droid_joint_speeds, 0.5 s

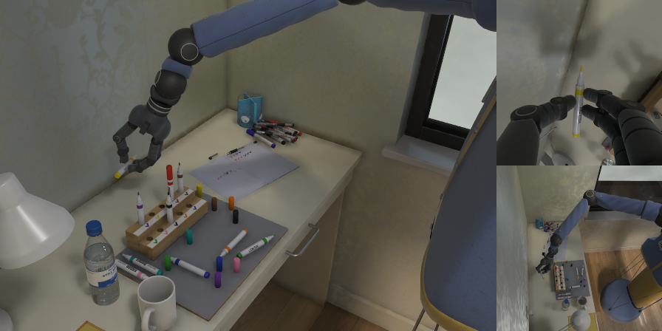R joints 80 38 -103 81 -42 -12 -67, 971 -204 152, 41 22 -89, -86 -22 -45, 9, tips 0 -16 176, 15 15 177, -15 14 177. Torso joints 863. Base. Camera 151 670 922, 39 -74 -56, -88 -48 3

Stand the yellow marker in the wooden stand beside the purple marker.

[-0.35, 0.24, 0.43, 0.41, 0.26, -0.47, 1.37, 1.00, 0.000, 0.000, 0.000, 0.000, 0.000, 0.000, 0.000, 0.000, 0.000, 0.001, 0.000, 0.000, 0.000]
